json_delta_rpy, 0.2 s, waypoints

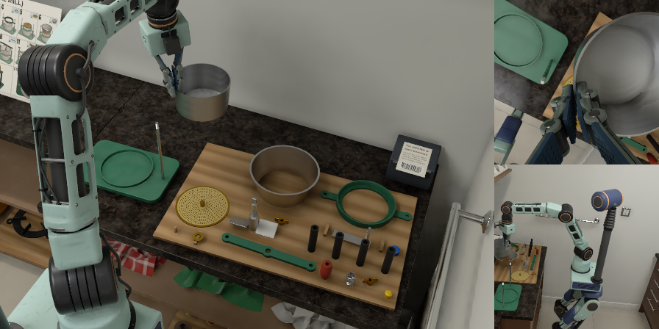R 559 92 1130, 6 -5 -100, 74 -67 8, 3. Base. Camera -432 -477 2013, 66 25 -71, 38 -92 2

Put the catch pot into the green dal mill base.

{"arm": {"position": {"x": -21.5, "y": 49.4, "z": 8.1}, "rotation": {"roll": 0.0, "pitch": -0.3, "yaw": 0.1}, "grip": 0.00}, "base": {"forward": -0.1, "left": 0.3, "turn_left": 0.0}}
